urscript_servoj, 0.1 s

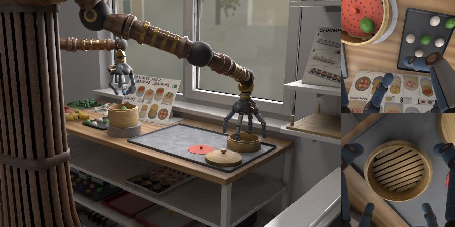R joints 66 71 -101 59 78 -70 -96, 682 -666 84, 0 0 -100, -6 100 0, 185, tips 0 -102 179, 103 0 179, 0 103 179, -103 0 179. L joints 37 70 -92 97 70 -90 15, 679 120 214, -2 -1 -100, -70 71 1, 39, tips 0 29 179, 146 0 157, 0 -29 179, -143 0 160. Torso joints 491. Base. Camera -1127 -1369 670, 82 52 -25, 53 -85 0
servoj([1.1446, 1.2357, -1.7681, 1.0325, 1.3689, -1.2301, -1.6777]) # right
rq_move(13) # right
set_thumb([0.000, -0.102, 0.179]) # right
set_index([0.103, 0.000, 0.179]) # right
set_middle([0.000, 0.103, 0.179]) # right
set_ring([-0.103, 0.000, 0.179]) # right
servoj([0.6537, 1.2178, -1.6112, 1.6966, 1.2293, -1.5742, 0.2589]) # left
rq_move(204) # left
set_thumb([0.000, 0.029, 0.179]) # left
set_index([0.146, 0.000, 0.157]) # left
set_middle([0.000, -0.029, 0.179]) # left
set_ring([-0.143, 0.000, 0.160]) # left
set_torso([0.491])
set_base([0.000, 0.000, 0.0000])

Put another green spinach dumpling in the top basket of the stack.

servoj([1.1442, 1.2348, -1.7676, 1.0295, 1.3693, -1.2295, -1.6802]) # right
set_index([0.102, 0.000, 0.179]) # right
set_ring([-0.102, 0.000, 0.179]) # right
servoj([0.6614, 1.1996, -1.6131, 1.5847, 1.1912, -1.5344, 0.2252]) # left
set_index([0.145, 0.000, 0.158]) # left
set_ring([-0.147, 0.000, 0.157]) # left
set_base([0.000, 0.000, -0.0002])
